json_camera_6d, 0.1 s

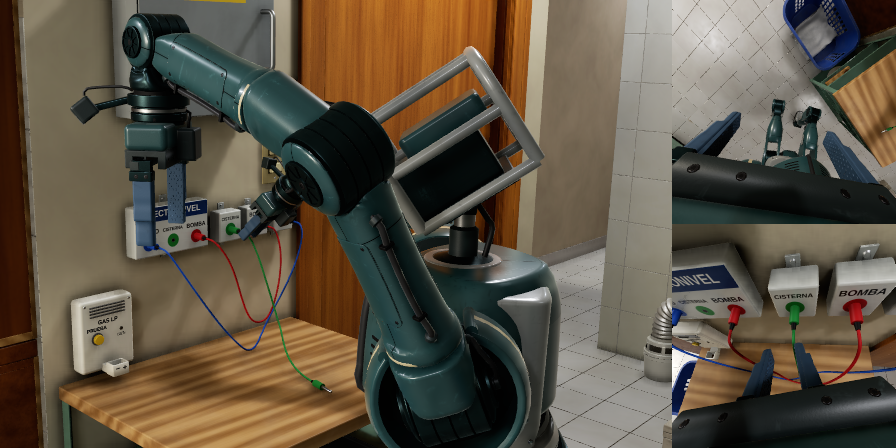R -185 18 1876, -63 61 48, 49 -16 86, 29. L -203 0 1021, -2 98 22, 10 -21 97, 110. Base. Camera 690, 2 -98 -21
{"right": {"position": [-0.185, 0.018, 1.876], "rotation": [-0.605, -0.772, 0.196, 0.488, -0.165, 0.857], "gripper": 0.029}, "left": {"position": [-0.203, 0.000, 1.021], "rotation": [-0.995, -0.039, 0.097, 0.103, -0.213, 0.972], "gripper": 0.110}, "base": [0.000, 0.000, 0.000]}

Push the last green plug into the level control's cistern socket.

{"right": {"position": [-0.177, 0.032, 1.865], "rotation": [-0.651, -0.754, 0.085, 0.329, -0.180, 0.927], "gripper": 0.029}, "left": {"position": [-0.204, 0.000, 1.021], "rotation": [-0.995, -0.040, 0.097, 0.103, -0.213, 0.972], "gripper": 0.110}, "base": [0.000, 0.000, 0.000]}
